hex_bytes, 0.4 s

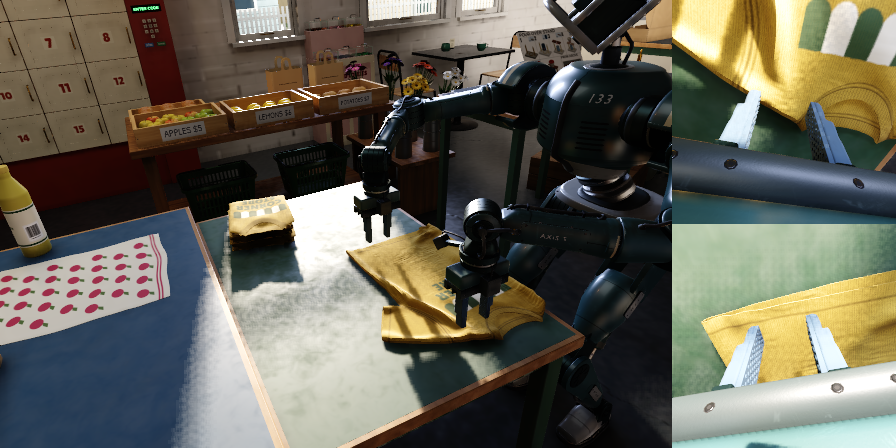R 70 575 1002, 0 100 0, 90 0 43, 43. L 226 574 665, 0 100 0, 90 0 43, 46. Base. Camera 618, -3 47 88, 100 7 0

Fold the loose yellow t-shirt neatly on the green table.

7DB7F58F58008008009B68047FB8EC80080080095A800800800
